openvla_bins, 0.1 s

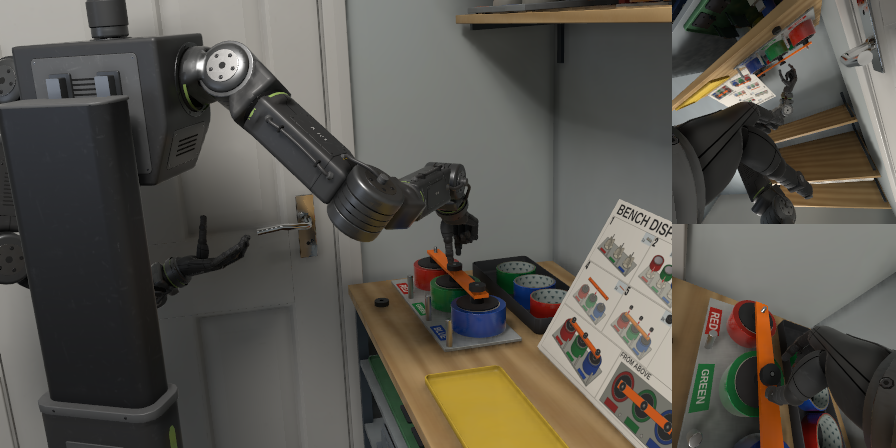R 242 62 1536, 7 96 26, 42 -26 87, 27, tips 12 12 104, 12 67 105, 6 36 62, -8 34 55, -18 33 50. L -227 12 1531, 39 -91 -9, -90 -40 15, 81, tips 13 10 103, 18 -89 104, 3 -90 105, -11 -90 102, -24 -88 86. Base. Camera 607, -7 -96 -27

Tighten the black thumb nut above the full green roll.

128 128 128 128 128 128 85 128 128 128 128 128 128 128 128 128 128 128 128 128 128 128 128 128 128 128 128 128 255 128 128 128 128 128 128 128 128 128 128 128 128 128 128 128 128 128 128
